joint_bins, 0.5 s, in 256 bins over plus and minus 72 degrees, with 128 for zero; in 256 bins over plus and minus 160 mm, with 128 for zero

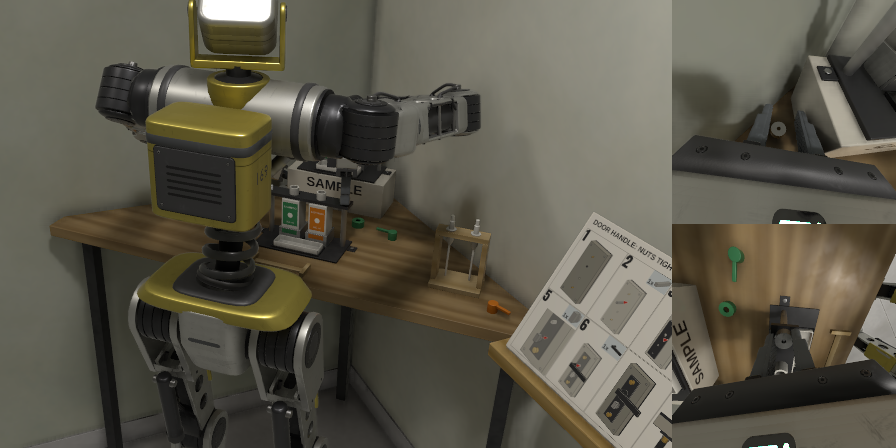R joints 83 24 -101 90 84 -76 -39, 452 -74 135, 0 0 -100, -96 -28 0, 22. L joints 59 22 -91 45 2 -8 -100, 697 175 52, 82 -24 -51, -28 -96 0, 32. Torso joints 476. Base. Camera -1036 -500 848, 85 26 -45, 31 -95 5

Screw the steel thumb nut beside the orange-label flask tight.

125 129 132 129 126 126 231 0 128 128 128 129 128 128 128 75 127 128 128 128
